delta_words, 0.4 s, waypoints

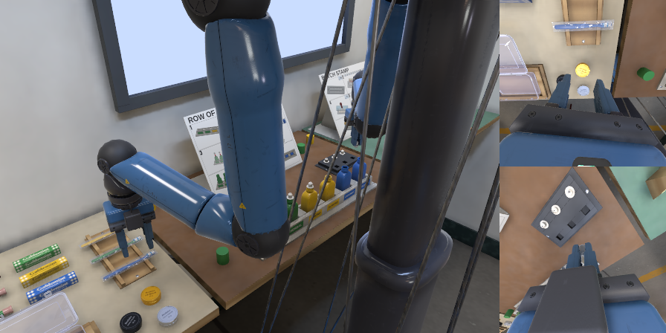R 377 595 1226, 0 100 1, 99 0 13, 11. L -267 561 643, 0 100 0, 88 0 47, 45. Base. Camera 710, -1 49 87, 100 2 0

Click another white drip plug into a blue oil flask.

R left 14 up 41 near 90 tipnear 1 close 11 B500500500
